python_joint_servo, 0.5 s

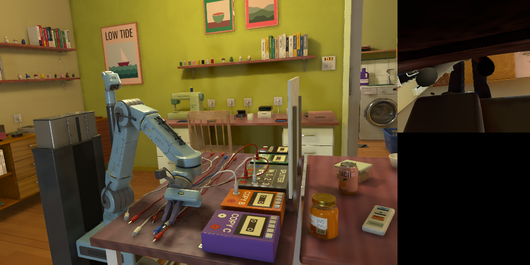R joints 21 18 0 106 -85 67 -87, 477 -318 17, -3 -82 -58, 100 -3 0, 11. Torso joints 174. Base. Camera 853 -972 392, -37 91 -19, 93 36 -7
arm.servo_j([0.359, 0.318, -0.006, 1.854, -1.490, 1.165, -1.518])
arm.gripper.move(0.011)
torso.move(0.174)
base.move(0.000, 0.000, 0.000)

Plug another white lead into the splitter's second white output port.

arm.servo_j([0.361, 0.306, -0.005, 1.804, -1.445, 1.201, -1.608])
arm.gripper.move(0.000)
